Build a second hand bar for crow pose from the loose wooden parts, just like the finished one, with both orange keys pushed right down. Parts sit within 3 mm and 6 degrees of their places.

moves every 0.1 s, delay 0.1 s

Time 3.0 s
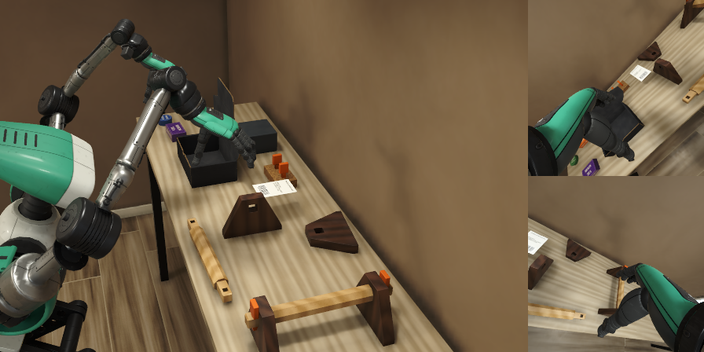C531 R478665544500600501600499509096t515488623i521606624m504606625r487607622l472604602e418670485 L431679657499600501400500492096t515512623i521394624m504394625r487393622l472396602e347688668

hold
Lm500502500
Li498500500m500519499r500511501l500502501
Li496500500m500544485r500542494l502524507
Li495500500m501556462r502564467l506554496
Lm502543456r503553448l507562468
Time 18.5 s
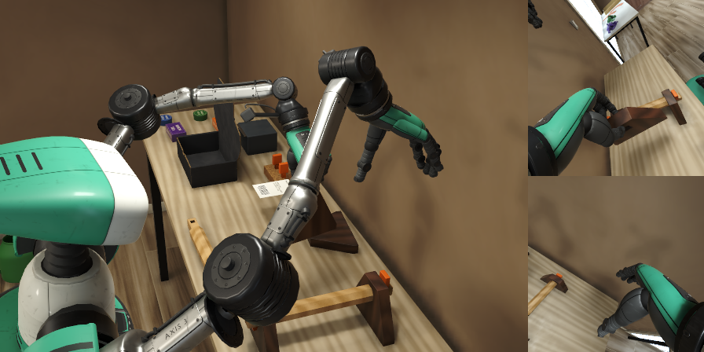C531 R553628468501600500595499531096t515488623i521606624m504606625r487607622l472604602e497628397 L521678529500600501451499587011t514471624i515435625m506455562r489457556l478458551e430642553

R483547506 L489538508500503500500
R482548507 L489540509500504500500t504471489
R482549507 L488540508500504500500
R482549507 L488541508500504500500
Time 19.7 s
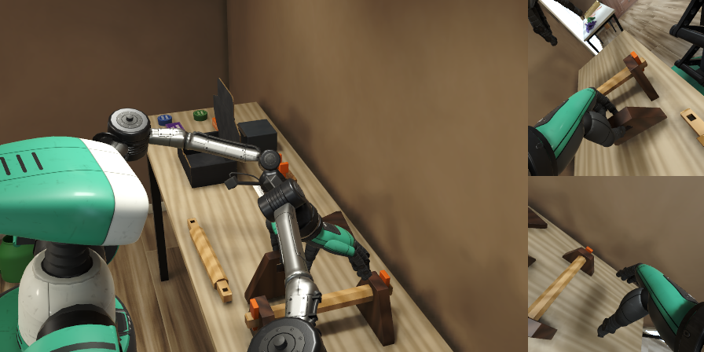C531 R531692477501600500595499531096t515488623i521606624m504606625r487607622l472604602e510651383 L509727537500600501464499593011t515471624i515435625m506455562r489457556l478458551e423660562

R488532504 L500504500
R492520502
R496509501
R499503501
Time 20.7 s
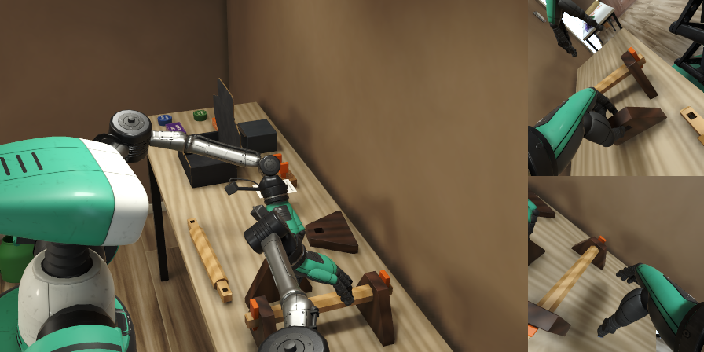C531 R526707479501600500595499531096t515488623i521606624m504606625r487607622l472604602e512656385 L509730537500600501464499593011t515471624i515435625m506455562r489457556l478458551e424660562

R500499500
R500499500
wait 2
Lt501485495i503515495
Lt501500500i500501500
Lt500501500i500499500
Lt500502500i500499500
Lt500502500i500498500
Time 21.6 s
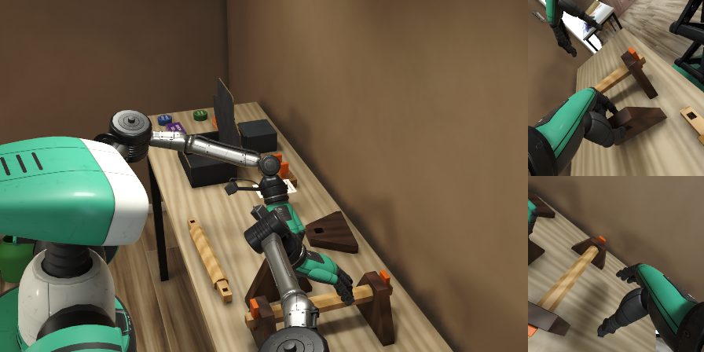C531 R526707479501600500595499531096t515488623i521606624m504606625r487607622l472604602e512656385 L509730537500600501464499593014t515473624i515433625m506455562r489457556l478458551e424660562

Lt500502500i500498500
L500500500t500508500i500491500m500501504r500501504l501502502
Lt500512500i500489500m500501506l500501503
Lt500510500i500491500m500500507r500502507l501502506
Lm500500506r500501504l500501503
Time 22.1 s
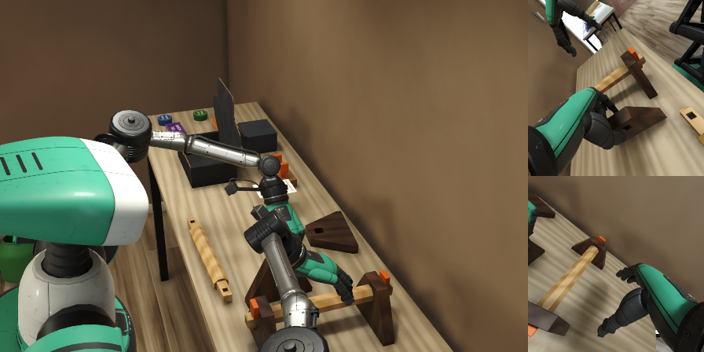C531 R526707479501600500595499531096t515488623i521606624m504606625r487607622l472604602e512656385 L509730537500600501464499593025t515480624i515425625m506456566r490458558l478459553e424660562

Lm500500506
Lr500500502l501501503
L500496500
L500489500r500500502
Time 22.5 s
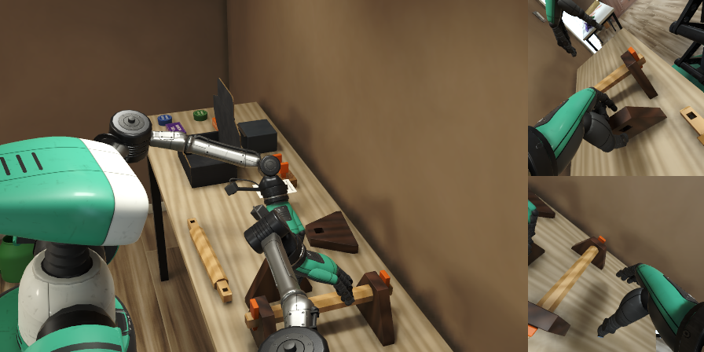C531 R526707479501600500595499531096t515488623i521606624m504606625r487607622l472604602e512656385 L509730537500600501464499593032t515486624i515421625m506456573r490459562l478461556e424660562

L499480499r500500502l500500502
L499471499
L500470500
L500476500
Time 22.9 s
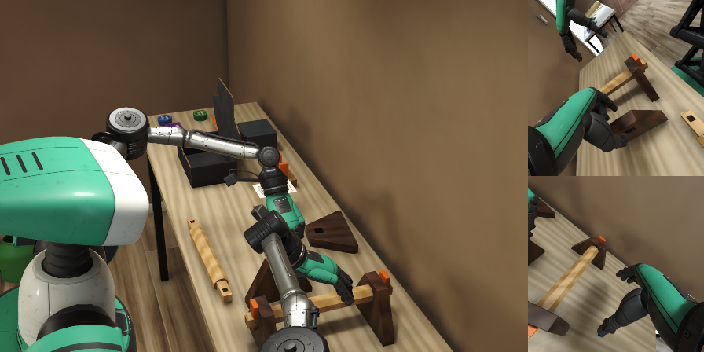C531 R526707479501600500595499531096t515488623i521606624m504606625r487607622l472604602e512656385 L509722537500600501464499593033t515486624i515421625m506456574r490460565l479461560e422658562

L500485500
L500494500
hold
hold
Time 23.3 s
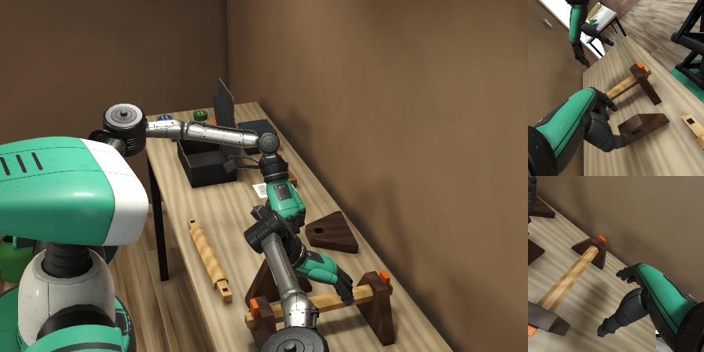C531 R526707479501600500595499531096t515488623i521606624m504606625r487607622l472604602e512656385 L509715537500600501464499593033t515486624i515421625m506456574r490459566l478461560e422656561

Li500499500m500500501
Lt500506501i501492501m499499511r500500503l501500501
Lt500515501i503484501m498490532r500499525l502503513
Lt500522500i505477499m498461547r498474551l499491537
Lt500520498i505484499m498441539r496442551l494460547
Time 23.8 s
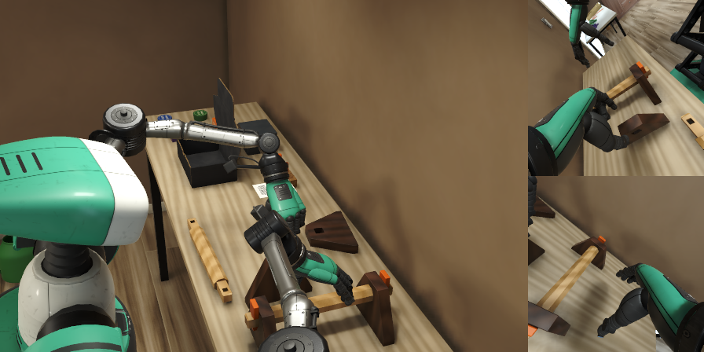C531 R526707479501600500595499531096t515488623i521606624m504606625r487607622l472604602e512656385 L509715537500600501464499593043t515492625i516413626m506456587r490461572l479462563e422656561

Li504489498m499448520r497441531l491434528
Lm500476503r500457506l494444506
Lm500490499r501484498l498472495
Lr501491499l501492497
